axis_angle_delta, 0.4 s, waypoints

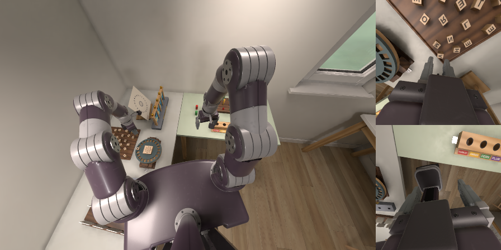R 358 -208 1008, 0 0 -100, 0 -100 0, 94. L 502 251 866, 0 1 -100, 93 37 0, 27. Base. Camera 10 -15 1645, 50 -12 -86, -23 -97 0

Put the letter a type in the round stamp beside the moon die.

right position: -0.1 0.0 0.0
left position: 0.7 -0.1 -0.3; rotation: 0.06 -0.43 0.90 1.5
base: 0.0 0.0 0.0
